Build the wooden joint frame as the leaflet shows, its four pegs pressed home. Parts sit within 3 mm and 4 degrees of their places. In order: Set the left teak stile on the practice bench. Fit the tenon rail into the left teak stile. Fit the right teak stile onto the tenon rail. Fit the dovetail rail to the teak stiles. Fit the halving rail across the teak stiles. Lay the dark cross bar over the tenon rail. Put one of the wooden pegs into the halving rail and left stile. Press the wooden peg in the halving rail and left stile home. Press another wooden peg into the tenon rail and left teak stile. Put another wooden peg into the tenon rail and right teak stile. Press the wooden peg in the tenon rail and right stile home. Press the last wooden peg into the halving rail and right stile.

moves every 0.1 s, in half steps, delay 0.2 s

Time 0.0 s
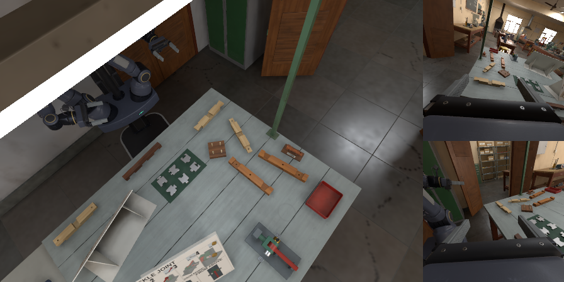C563 R337732413587527541543500410110e242694450 L414734510571523434437481425110e328697489

hold
R500494503 L499496501
R500484503e500484500 L499484501e500484500
R500468500e501466499 L501468501e501466501
R500454500e500456500 L501454501e500456500
R500446503e497458503 L501446501e497458497
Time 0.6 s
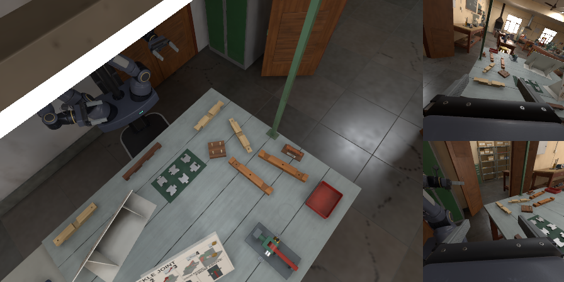C563 R337730413587527541543500410110e242693450 L414732510571523434437481425110e328696489

R500448503e497458503 L499448501e497458497
R500452500e500456500 L499452501e499458499
R500456500e501456499 L499458501e500456500
R501456501e500456500 L501458501e500456500
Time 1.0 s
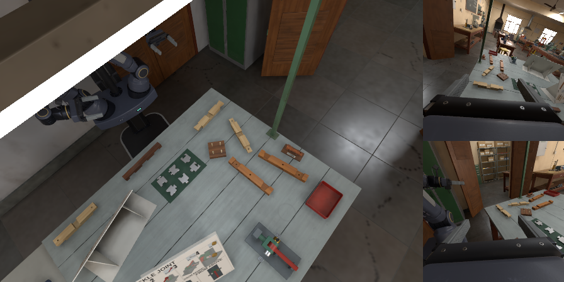C563 R337719413587527541543501410110e242684450 L414721510571523434437481425110e328687489

R500456503e500456500 L501458501e500456503
R500458503e500456500 L500458503e500456500
R499458501e500456500 L499458501e500456500
R500466500e501456499 L499466501e503456503
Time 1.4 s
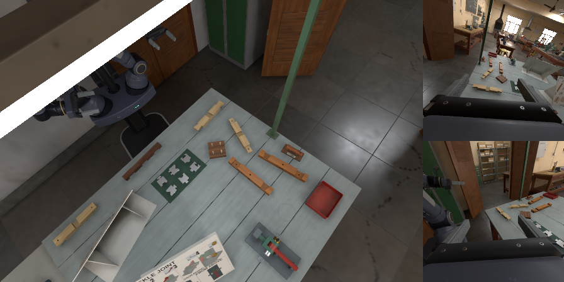C563 R337710413587527541543501410110e242675450 L414713510571523434437481425110e328678489

R500478500e503466497 L501478501e503464503
hold
hold
hold
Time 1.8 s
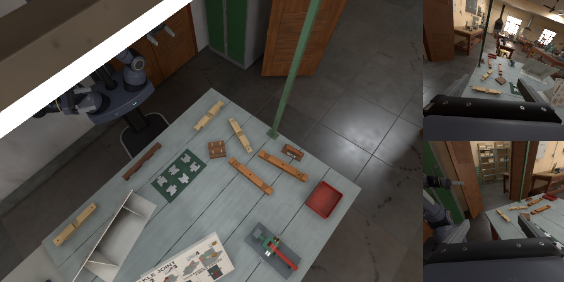C563 R337704413587527541543500410110e242666450 L414707510571523434437481425110e328669489

L499498501
R500498503
L501500501
L507510501502500504500
L516526501502500513500e508492518
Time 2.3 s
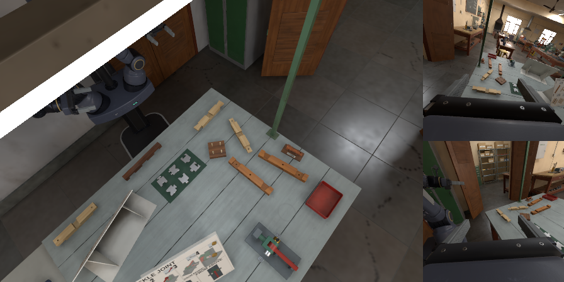C563 R337704413587527541543500410110e242666450 L414707510571523434437481425110e328669489

L525544499503502520500e512486531
L535562495506504525500e520480543
L542580490511506529500e530478553
L543594483515508533500e537476562
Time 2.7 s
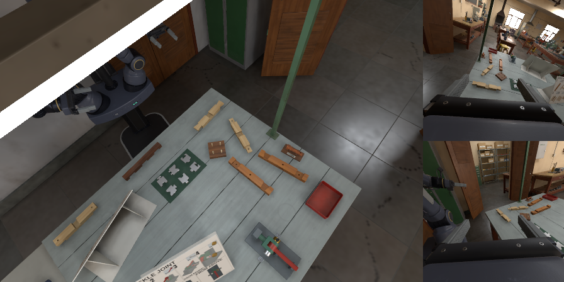C563 R337704413587527541543500410110e242666450 L418713509568532434438476425110e330667493

L540604475519510535500e545478569
L538614462525514535500e555480576
L534614449528520529500e565486580
L528610435529524522500e575492581
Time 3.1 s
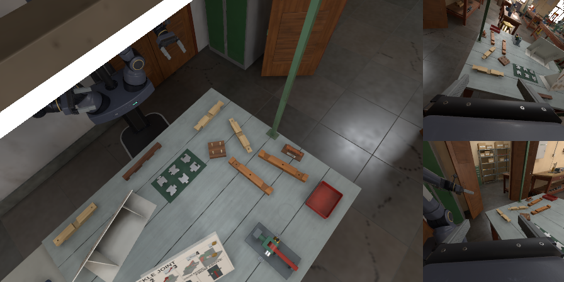C563 R337704413587527541543500410110e242666450 L427734504553554434439470426110e338662505

L523600423529528513500e580498578
L520588409527530503500
L515568396520530494500
L510548381514530485500
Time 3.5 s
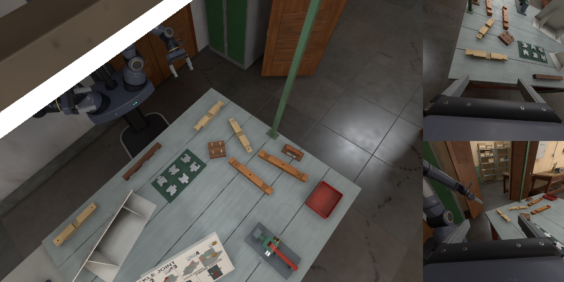C563 R337704413587527541543500410110e242666450 L433756490533573440430475433110e353660522

L505524375506528481500
L499504370499526477500
L492488369491524475500
L486474380487518476500e574534520
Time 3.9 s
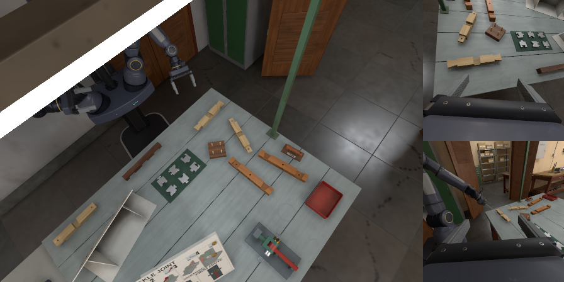C563 R337704413587527541543500410110e242666450 L434765466527575440416488448110e372665534

L483466396484514479500
L482460411483510484500
L482462428484508488500
L487472452488506492500
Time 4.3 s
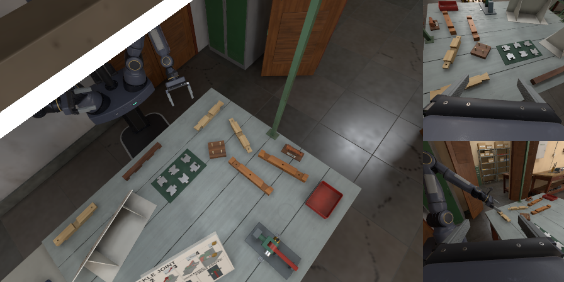C563 R337704413587527541543501410110e242666450 L431760442530564429409498459110e388671538

L492482473493502493500
hold
hold
hold
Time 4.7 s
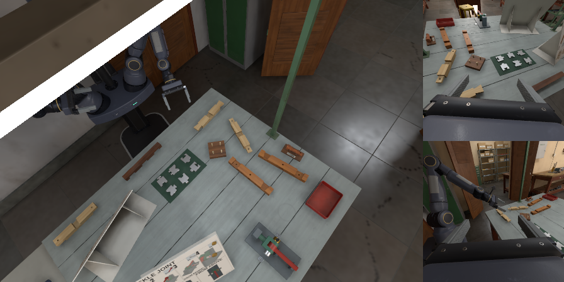C563 R337704413587527541543501410110e242666450 L429755433531558424408500462110e395675539

hold
hold
hold
L497498503
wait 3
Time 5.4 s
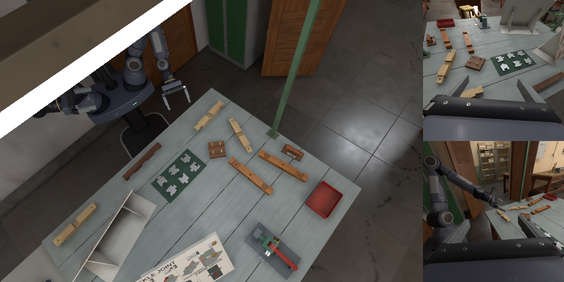C563 R337704413587527541543501410110e242666450 L429755433531557424408500462110e395676539

hold
R501504499500502503500
R507516490500506506500
R514530480502512510500
R520546467502518516500 L499498501
R524562457501524520500e519494482
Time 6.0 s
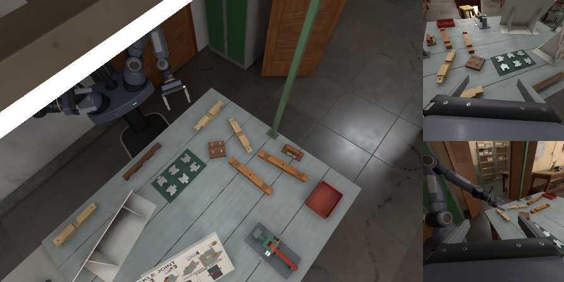C563 R338706412587529540541501409110e243666449 L429755433531557424408500462110e395676539

R522574447501530523500e523494478
R519584439502534524500e522498471
R513592433502538524500
R506596426501542525500
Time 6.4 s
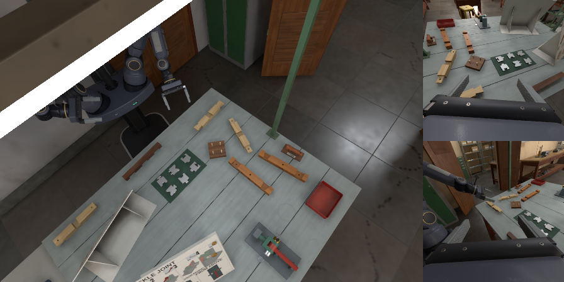C563 R343718403588540526525507403110e246665445 L429755433531557424408500462110e395676539

R498592426499542524500
R492586427498542520500e501512455
R485576428496542516500e491516454
R475568424493546513500e483520451
